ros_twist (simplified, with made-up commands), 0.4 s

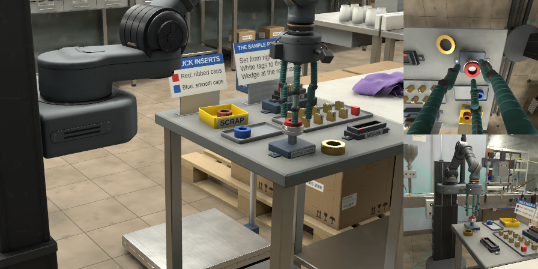R 630 10 97, 0 0 -100, -72 -69 0, 54. Base. Camera -375 -1072 537, 53 79 -32, 83 -56 0

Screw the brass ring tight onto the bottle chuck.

twist: {linear: {x: 0.147, y: -0.101, z: 0.004}, angular: {x: 0.00, y: 0.00, z: -0.29}}
gripper: {position: 0.074}
cmd_vel: {linear: {x: 0.000, y: 0.000}, angular: {z: 0.000}}
